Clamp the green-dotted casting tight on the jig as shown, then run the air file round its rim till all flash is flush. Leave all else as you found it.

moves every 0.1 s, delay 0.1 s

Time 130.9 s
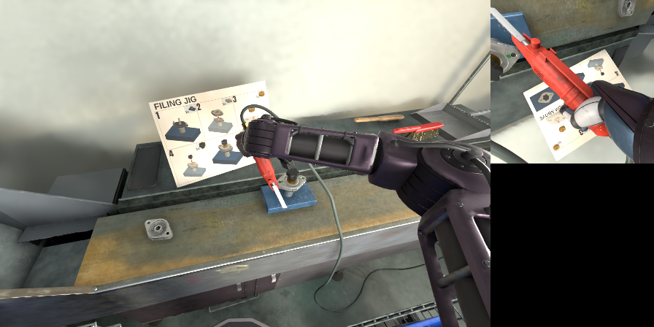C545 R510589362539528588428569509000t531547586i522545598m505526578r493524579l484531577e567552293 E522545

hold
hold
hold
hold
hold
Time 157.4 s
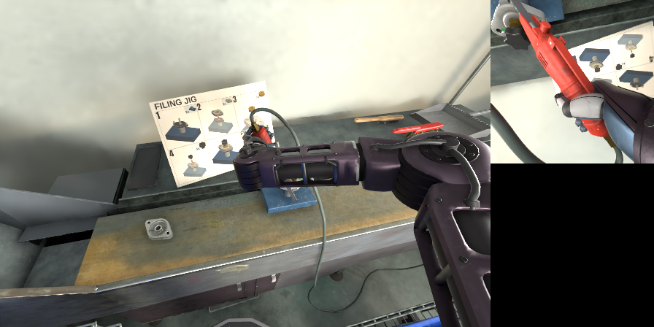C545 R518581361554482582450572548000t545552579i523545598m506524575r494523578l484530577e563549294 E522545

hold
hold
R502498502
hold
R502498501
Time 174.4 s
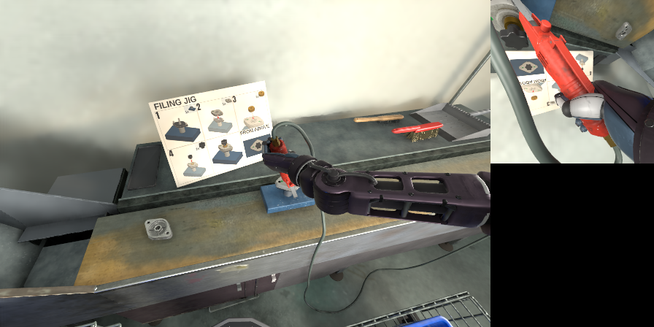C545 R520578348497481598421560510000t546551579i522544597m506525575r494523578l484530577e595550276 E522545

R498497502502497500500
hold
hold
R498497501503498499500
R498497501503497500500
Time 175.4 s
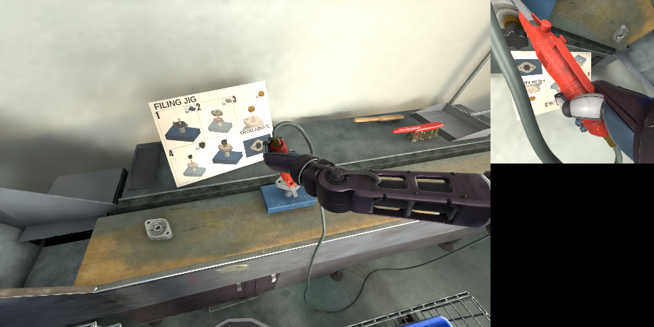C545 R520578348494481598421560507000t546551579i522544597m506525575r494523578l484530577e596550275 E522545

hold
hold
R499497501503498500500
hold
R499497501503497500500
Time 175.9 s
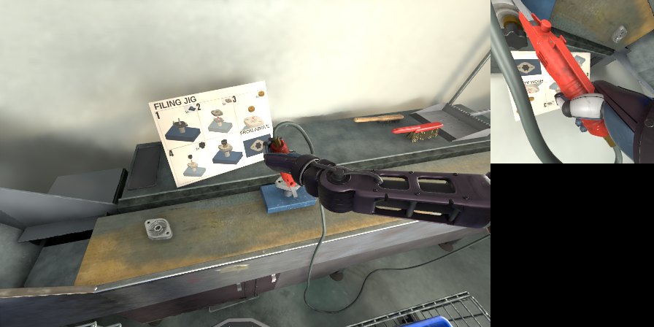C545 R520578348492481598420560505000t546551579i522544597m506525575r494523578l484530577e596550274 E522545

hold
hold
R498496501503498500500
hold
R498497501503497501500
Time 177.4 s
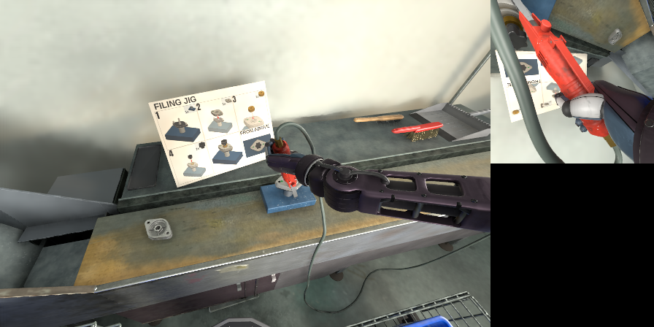C545 R520578347488482598420560501000t546552579i522544597m506525575r494523578l484530577e598550273 E522545

hold
hold
R497496501503498500500
hold
R498497501503497500500
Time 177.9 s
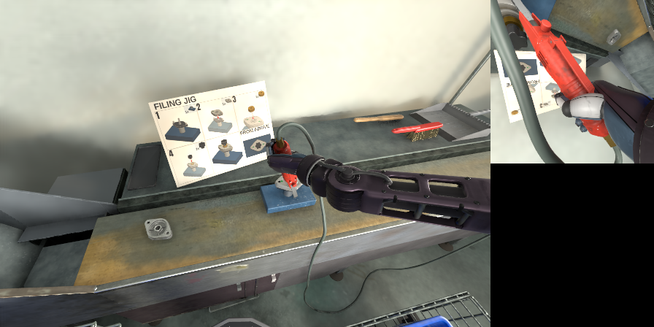C545 R521578347487482597420559500000t546551579i522544597m506525575r494523578l484530577e598550272 E522545

hold
hold
R498496502503498501500
R498496501503497501500
hold
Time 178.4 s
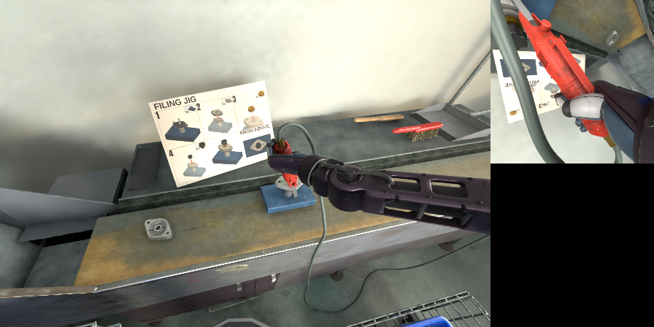C545 R521578347485482597419559498000t546552579i522544597m506525576r494523578l484530577e599551271 E522545

hold
R497497502503498500500
hold
R497497501
hold
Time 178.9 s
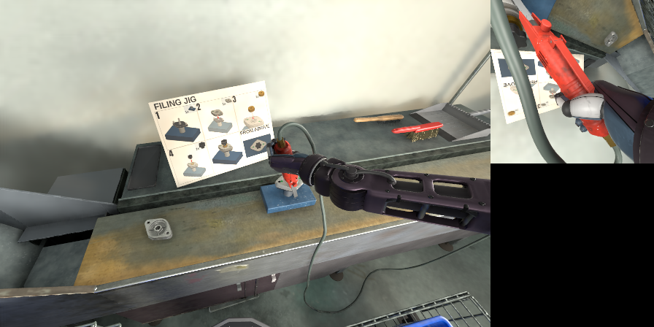C545 R521578346484482597419559497000t546552579i522544597m506525576r494523578l484530577e599551271 E522545

hold
hold
hold
hold
hold
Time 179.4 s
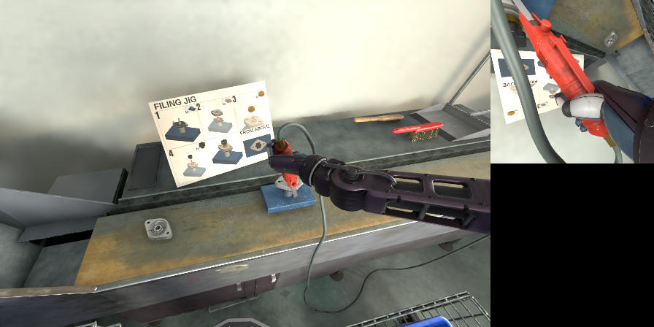C545 R521578346483482597419559497000t546552579i522544597m506525576r494523578l484530577e599551271 E522545

hold
hold
hold
R498497501503498500500
R498498501503497500500
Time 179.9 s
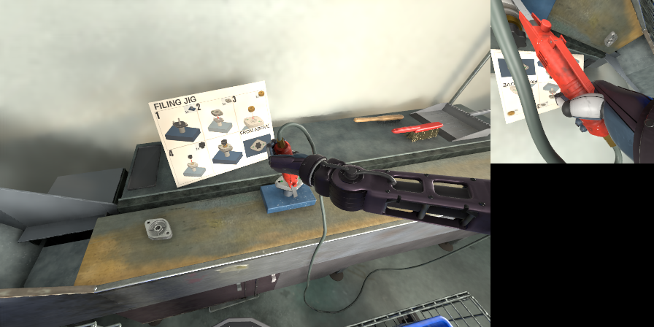C545 R521578346483482597419559497000t546552579i522544597m506525576r494523578l484530577e599551271 E522545

R497498501503496500500
R497498501
R497497501503497499500
R497497500503497499500
hold
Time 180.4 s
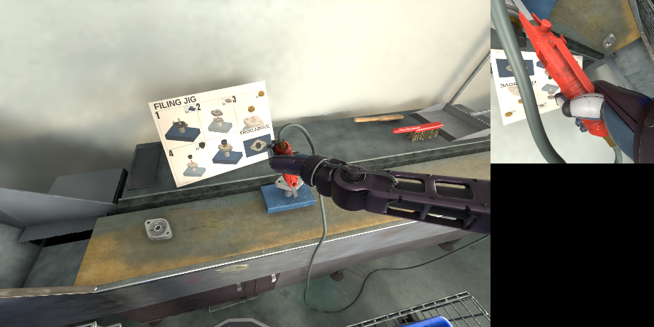C545 R521578346480482596420560495000t546552579i522544597m506525576r494523578l484530577e600550271 E522545

R497497500503497500500
hold
R496497501
R496497501503498500500
hold
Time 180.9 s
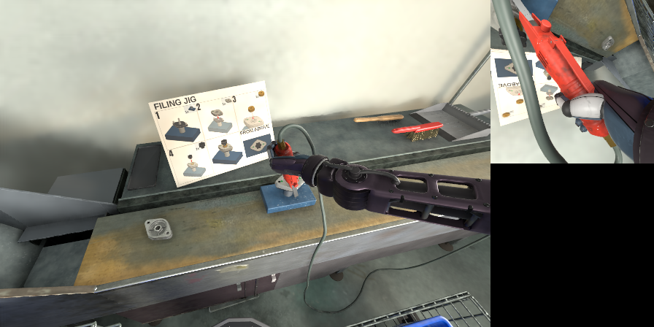C545 R520578345479482596421560494000t546552579i522544597m506525576r494523578l484530577e600550270 E522545

R497497500503497500500
hold
R497497500503497500500
R496497501
R496497501503498500500
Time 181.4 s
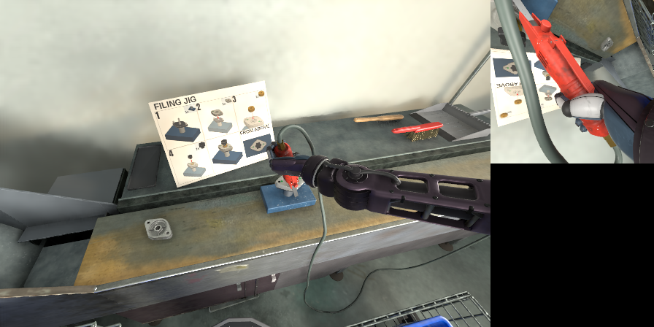C545 R520578345476482595421561492000t546552579i522544597m506525575r494523578l484530577e600550270 E522545

R496498500503498500500
R496497500504497500500
hold
R497497501503498500500
R497498501503498500500
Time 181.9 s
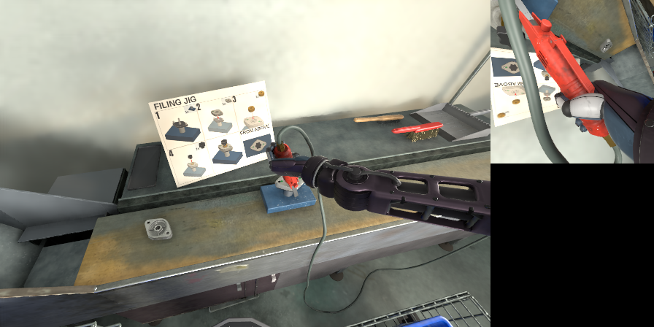C545 R520578345475481595422562492000t546552579i522544597m506525576r494523578l484530577e600550270 E522545

R496497500503497500500
hold
R496497500503497500500
hold
hold
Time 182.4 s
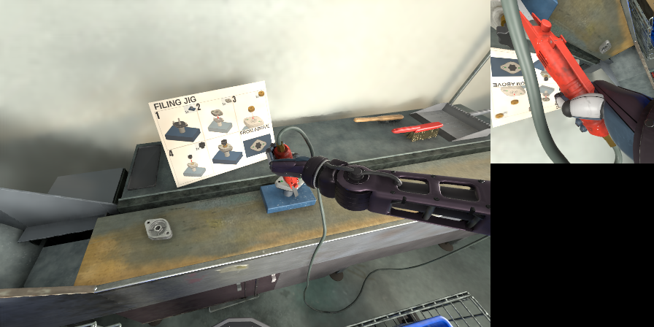C545 R519579344473481594422562490000t546552579i522544597m506525576r494523578l484530577e600550270 E522545

R497497501503498500500
R497497500503497500500
R496497500
R496498499504496500500
R495498498504496499500
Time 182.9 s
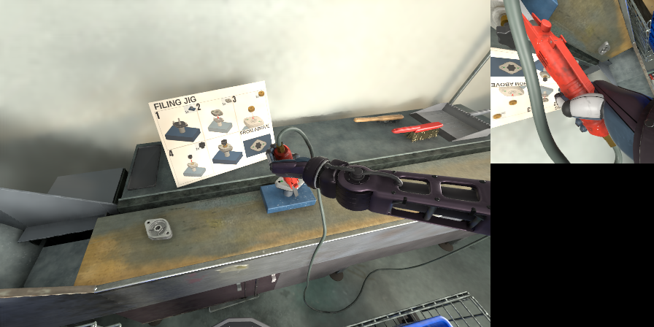C545 R519579343471481594423563489000t546552579i522544597m506525576r494523578l484530577e600551269 E522545

R496498498504495499500
R495498498504495499500
R496498498503495499500
R495498497503495499500
R495498497504495499500
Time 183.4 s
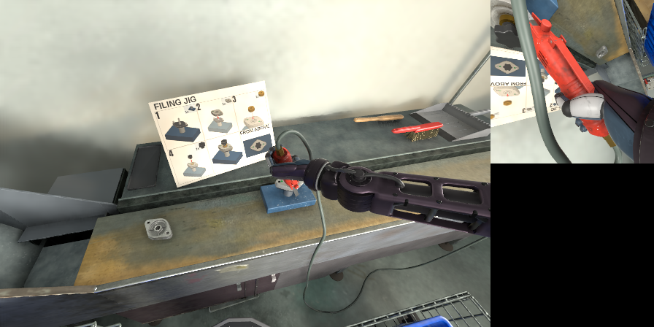C545 R518579342466481592425565486000t546552579i522544597m506525576r494523578l484530577e601550269 E522545

R495499497504495499500
R496499497504495499500
R496498497503494499500
R496498497503494499500
R496498498504495499500
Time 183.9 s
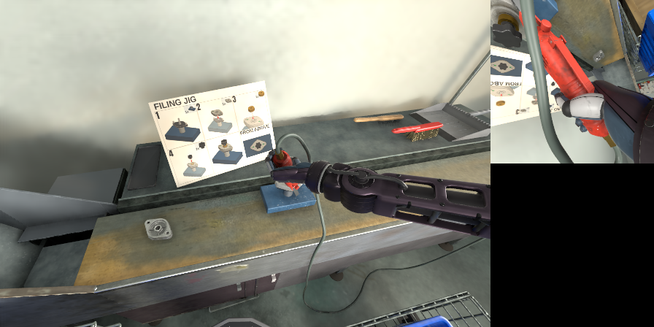C545 R517580340460480589428567483000t546552579i522544597m506525576r494523578l484530577e602551268 E522545

R496499497504495499500
R496499497504495500500
R496499497503495500500
R496498497503495499500
R495497498
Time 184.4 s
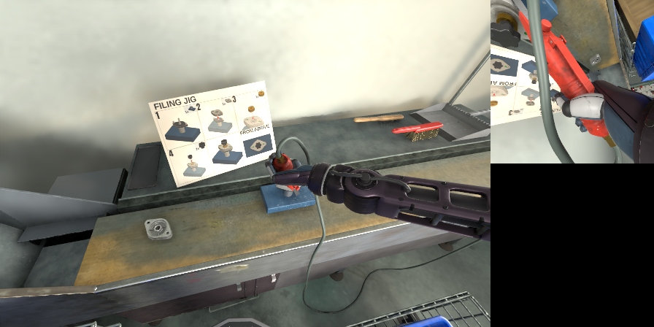C545 R517581338455479587430569480000t546552579i522544597m506525576r494523578l484530577e603552267 E522545

R496497499503497500500
hold
hold
hold
hold
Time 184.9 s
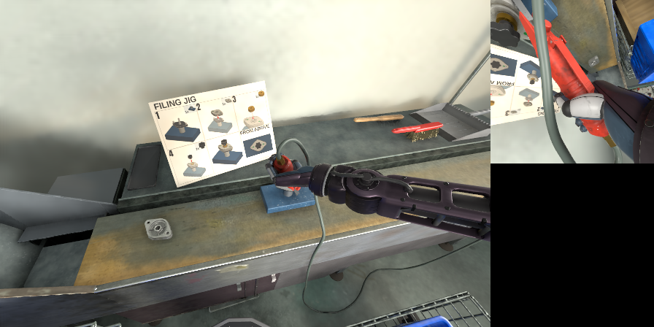C545 R517581337453479586431570479000t546552579i522544597m506525576r494523578l484530577e603552266 E522545

R496497501
hold
hold
hold
hold
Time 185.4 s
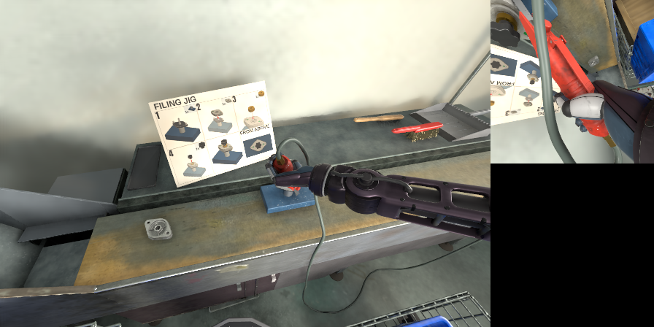C545 R517581337453479586431570479000t546552579i522544597m506525576r494523578l484530577e603552266 E522545

hold
hold
R496498499503497500500
R495499498503496499500
R495499497503495499500
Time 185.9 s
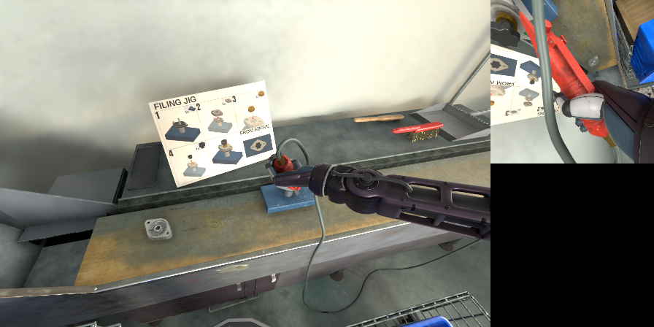C545 R517581337452479585432570479000t546552579i522544597m506525576r494523578l484530577e603552266 E522545

R495498497503495499500
R495499497504495499500
R496499497504495498500
R496499497504494498500
R497498497504494499500
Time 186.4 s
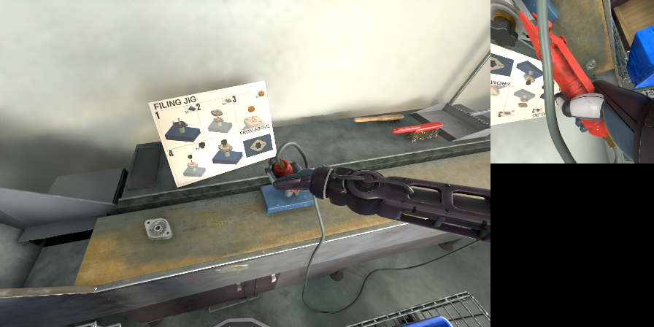C545 R516582335446479582436573476000t546552578i522544597m506525576r494523578l484530577e603552266 E522545

R497499496504494499500
R497498496504494499500
R497498496504494499500
R497498497504495499500
hold
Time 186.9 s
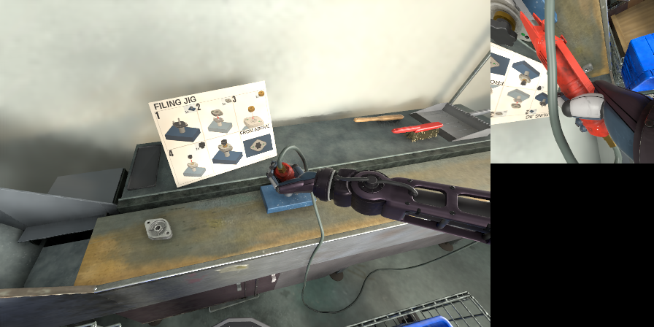C545 R516582333442479578438574474000t546552578i522544597m506525576r494523578l484530577e604553264 E522545

R496498500503497500500
hold
R497497501
hold
R498497501
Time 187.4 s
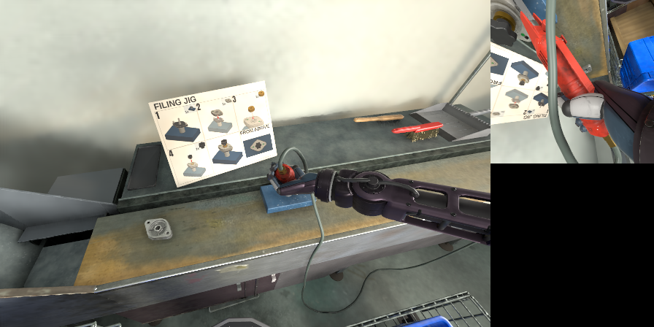C545 R516583332441479578439575474000t546552578i522544597m506525576r494523578l484530577e605553264 E522545

hold
R497497502
R497497502
hold
R497497501
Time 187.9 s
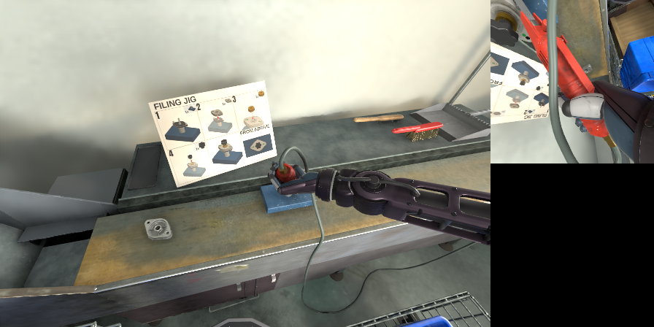C545 R517583333441479578439575474000t546552578i522544597m506525576r494523578l484530577e605554264 E522545

hold
R497497501
hold
hold
R497498501
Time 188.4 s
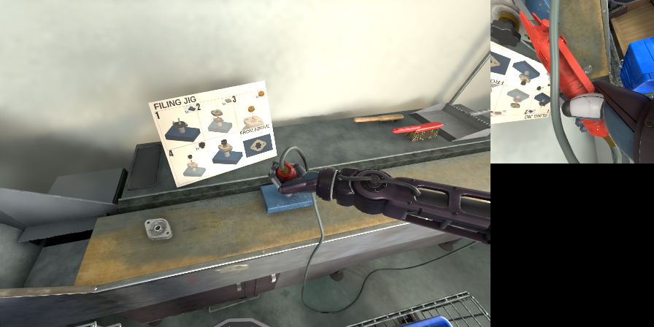C545 R517582333441478578439575474000t546552578i522544597m506525576r494523578l484530577e605554264 E522545

hold
hold
R497497501
hold
R497497501
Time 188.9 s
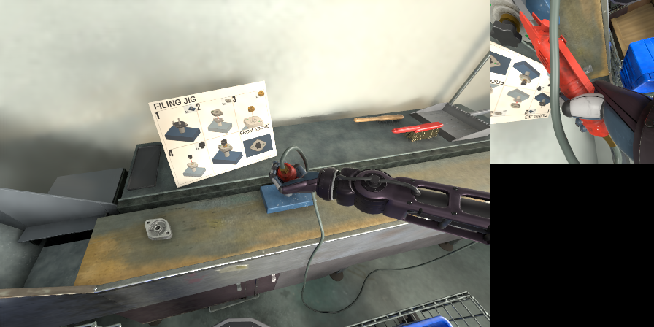C545 R517583333441478577439575474000t546552578i522544597m506525576r494523578l484530577e605554264 E522545

R497497501
hold
R497497501
hold
R497497501
